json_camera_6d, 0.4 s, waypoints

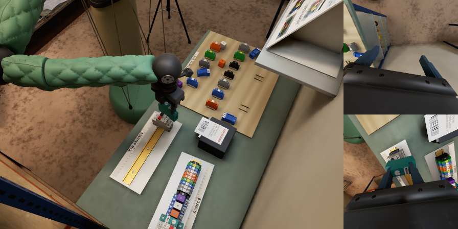R -14 -31 912, 0 50 87, 74 58 -33, 44. L 483 -699 1215, -1 50 86, 74 -58 34, 110. Base. Camera 953, 0 -50 -86
{"right": {"position": [-0.014, -0.031, 0.912], "rotation": [0.669, -0.644, 0.372, 0.744, 0.579, -0.334], "gripper": 0.044}, "left": {"position": [0.483, -0.699, 1.215], "rotation": [-0.673, -0.641, 0.369, 0.740, -0.580, 0.342], "gripper": 0.110}, "base": [0.000, 0.000, 0.000]}

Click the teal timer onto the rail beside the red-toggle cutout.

{"right": {"position": [-0.050, 0.000, 0.923], "rotation": [0.482, -0.756, 0.442, 0.876, 0.415, -0.245], "gripper": 0.034}, "left": {"position": [0.483, -0.698, 1.215], "rotation": [-0.673, -0.641, 0.368, 0.740, -0.580, 0.341], "gripper": 0.110}, "base": [0.000, 0.000, 0.000]}
